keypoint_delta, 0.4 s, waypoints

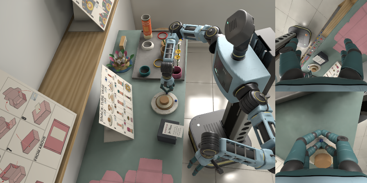R 23 1317 922, -1 100 -1, 93 1 -36, 0, tips 19 -5 131, 19 7 131, -19 6 130, -19 -6 131. L 150 1065 333, 0 100 0, -89 0 -46, 112, tips 19 66 131, 19 -66 131, -19 -66 131, -19 66 131. Base. Camera 1362, -11 81 57, 99 14 0

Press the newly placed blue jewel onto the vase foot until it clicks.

R499494502498500506506500503t500503499i500496498m500496499r500504499 L498500500501501499501501499 B500500500
